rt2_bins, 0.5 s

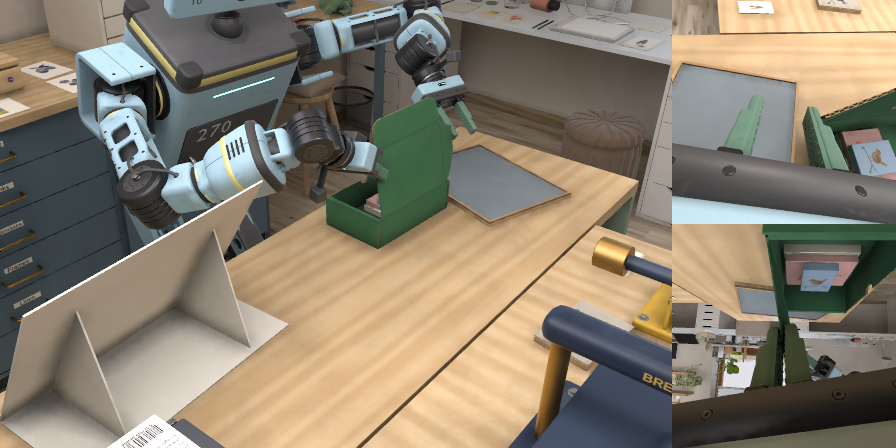R 591 -16 153, 4 79 -61, -97 -12 -23, 5. L 574 261 150, 81 -18 -55, -24 -97 -3, 40. Base. Camera 1446 -962 808, -61 60 -52, 70 72 0

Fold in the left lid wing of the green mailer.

0 128 128 128 128 128 128 252 108 102 124 127 128 141 159 128 128 128
